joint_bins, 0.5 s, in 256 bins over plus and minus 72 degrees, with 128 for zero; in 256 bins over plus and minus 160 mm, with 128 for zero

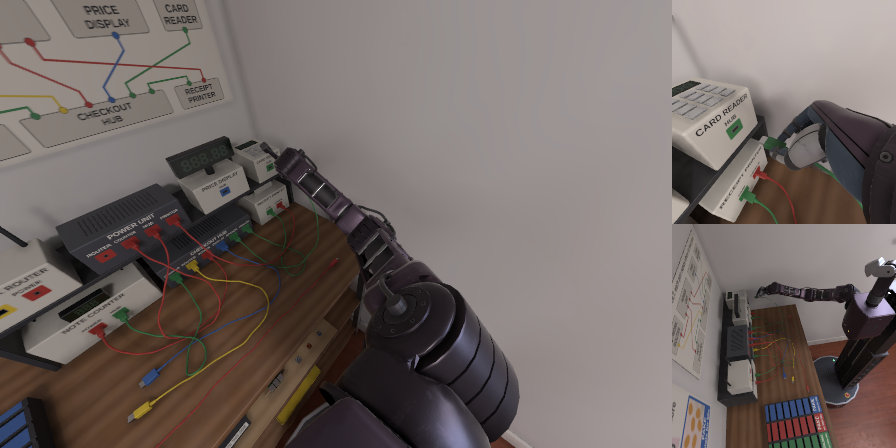R joints 40 43 -12 81 9 -75 99, 620 -466 218, 67 7 -74, 9 -100 -1, 3, tips 15 29 104, 13 51 105, 5 38 53, -8 36 47, -18 35 43. Torso joints 699. Base. Head -52 45. Camera 101 -68 623, 43 -56 -71, -79 -61 0

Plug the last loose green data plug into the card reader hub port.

145 118 122 102 118 133 128 0 128 128 128 128 128 128 128 128 128 128 128 128 128 128 128 128 128 128 128 128 128
